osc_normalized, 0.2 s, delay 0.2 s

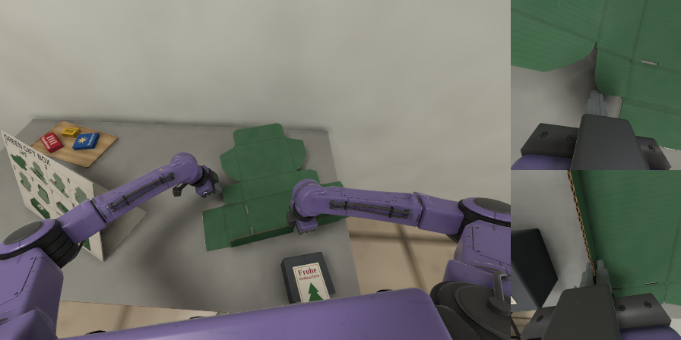R 355 -177 40, -1 0 -100, 99 12 -1, 7. L 535 84 29, 12 -35 -93, -99 -16 -6, 0. Base. Head -7 54. Camera 122 -8 720, 58 -7 -81, -12 -99 0

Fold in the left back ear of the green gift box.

[0.000, 0.000, 0.000, -0.004, -0.001, -0.002, 1.00, -0.038, -0.157, 0.111, -0.063, -0.082, 0.043, 1.00, 0.000, 0.000, 0.000, 0.000, 0.000]
